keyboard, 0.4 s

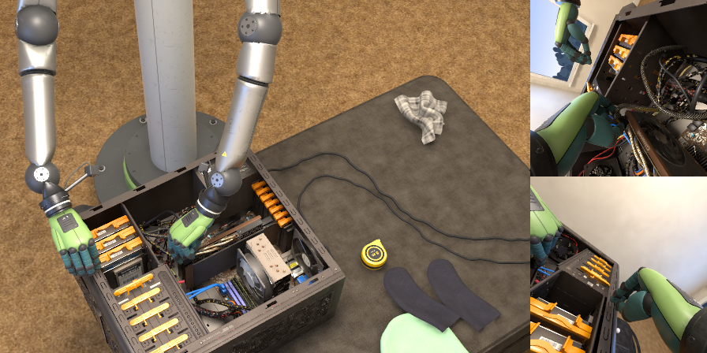R -291 1532 820, 25 90 -37, 47 -44 -76, 0, tips 11 46 120, 22 48 125, 3 54 126, -13 51 122, -27 53 110. L -87 1594 884, 12 94 -32, 92 1 38, 0, tips 14 -43 120, 15 -69 125, 7 -45 63, -10 -43 56, -22 -41 51. Camera 2211, 4 82 57, 100 -5 0

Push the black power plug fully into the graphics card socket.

L> d1 w1 thumb -1 6 5 index -2 -5 8
